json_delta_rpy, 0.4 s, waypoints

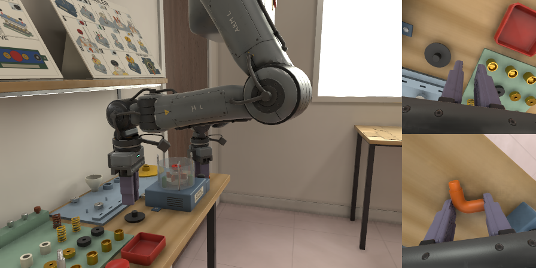R 160 -182 14, -3 1 -100, -72 69 3, 44. L 214 213 92, 0 0 -100, -17 98 0, 21. Base. Camera -174 819 383, 31 -93 -19, -95 -31 -1

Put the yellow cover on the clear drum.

{"right": {"position": {"x": 0.0, "y": 0.0, "z": 2.5}, "rotation": {"roll": 0.0, "pitch": -0.1, "yaw": -0.1}, "grip": 0.60}, "left": {"position": {"x": 3.5, "y": -1.6, "z": -0.9}}, "base": {"forward": 0.0, "left": -0.1, "turn_left": 0.0}}
